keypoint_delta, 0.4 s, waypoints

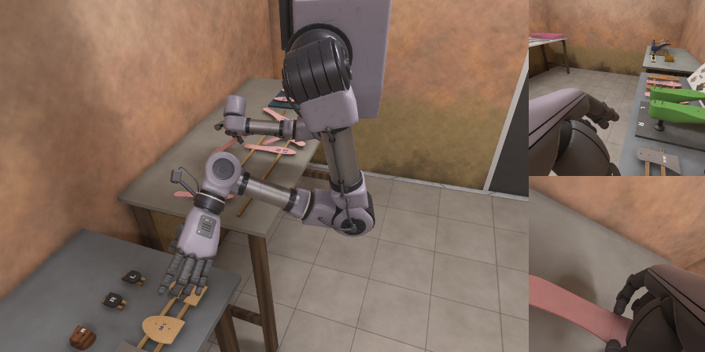R -170 742 1285, 17 98 11, -39 -3 92, 17, tips 16 24 108, 23 68 109, 5 44 65, -12 42 58, -28 39 53. L -240 575 502, -60 79 -12, -13 5 99, 96, tips 15 12 123, 26 -105 124, 5 -106 125, -16 -106 122, -40 -102 103. Base. Camera 1628, -5 58 81, 100 9 0

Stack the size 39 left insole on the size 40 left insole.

R499482493508492557488490532t500502500i500497499m500500501r500500500l500500500 L500500500 B500500500
